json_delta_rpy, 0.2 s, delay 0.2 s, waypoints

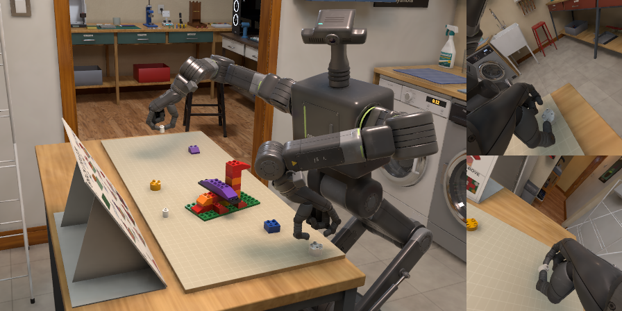R 458 -377 122, 0 -1 -100, 93 -37 0, 4, tips 18 33 106, 18 59 108, 6 45 63, -10 43 56, -22 42 51. L 413 318 49, 5 20 -98, 96 -26 0, 22, tips 16 -21 107, 17 -72 107, 6 -43 74, -10 -40 66, -21 -39 60. Base. Camera 1183 1042 642, -55 -76 -35, -82 57 4

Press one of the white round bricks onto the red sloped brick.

{"right": {"position": {"x": -5.6, "y": 115.4, "z": 24.2}, "rotation": {"roll": 0.4, "pitch": 0.1, "yaw": 14.4}, "grip": 0.00, "thumb": {"thumb_x": 1.0, "thumb_y": 9.5, "thumb_z": -4.5}, "index": {"index_x": 2.0, "index_y": -10.0, "index_z": -5.5}, "middle": {"middle_x": 0.0, "middle_y": -0.7, "middle_z": 0.9}, "ring": {"ring_x": 0.0, "ring_y": -0.4, "ring_z": 0.2}, "little": {"little_x": 0.8, "little_y": -0.9, "little_z": 0.7}}, "left": {"position": {"x": 0.0, "y": -0.4, "z": -0.9}, "rotation": {"roll": -0.4, "pitch": -0.1, "yaw": 0.5}, "thumb": {"thumb_x": 0.1, "thumb_y": 0.1, "thumb_z": 0.3}, "index": {"index_x": 0.0, "index_y": -0.1, "index_z": 0.0}, "middle": {"middle_x": 0.0, "middle_y": -0.3, "middle_z": -0.4}, "ring": {"ring_x": -0.1, "ring_y": -0.1, "ring_z": -0.3}, "little": {"little_x": -0.7, "little_y": -1.0, "little_z": -1.4}}, "base": {"forward": -0.1, "left": 0.0, "turn_left": 0.0}}
